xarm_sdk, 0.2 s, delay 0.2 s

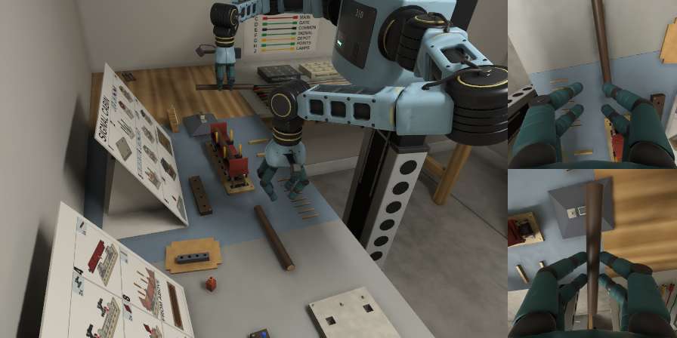R 430 -232 143, 0 0 -100, 0 -100 0, 13, tips 19 -13 130, 19 16 131, -19 15 130, -19 -14 130. L 363 296 99, -1 0 -100, 100 -3 -1, 25, tips 19 21 131, 19 -21 131, -19 -21 131, -19 22 131. Base. Camera 559 883 588, -18 -80 -58, -98 18 4
right.set_servo_cartesian([430.2, -232.4, 142.5, 179.9, -0.2, 0.2])
right.set_gripper_position(99)
right.move_thumb(18.6, -13.1, 130.5)
right.move_index(18.6, 16.1, 130.8)
right.move_middle(-18.6, 15.5, 130.3)
right.move_ring(-18.6, -14.0, 130.4)
left.set_servo_cartesian([363.2, 295.9, 99.4, -179.7, -0.1, 88.4])
left.set_gripper_position(192)
left.move_thumb(18.6, 20.8, 131.0)
left.move_index(18.6, -20.7, 131.2)
left.move_middle(-18.6, -20.8, 131.0)
left.move_ring(-18.6, 21.5, 131.5)
base.move(0.0, 0.0, 0.0)

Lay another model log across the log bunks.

right.set_servo_cartesian([432.6, -145.6, 154.8, 165.4, -0.5, 26.2])
right.set_gripper_position(0)
right.move_thumb(18.6, -2.1, 125.9)
right.move_index(18.6, -2.0, 123.1)
right.move_middle(-18.6, -1.1, 123.5)
right.move_ring(-18.6, 1.6, 123.9)
left.set_servo_cartesian([364.0, 296.0, 99.0, -179.6, 0.0, 88.4])
left.set_gripper_position(191)
left.move_thumb(18.6, 20.2, 130.9)
left.move_index(18.6, -20.7, 131.1)
left.move_middle(-18.6, -20.9, 131.0)
left.move_ring(-18.6, 21.4, 131.5)
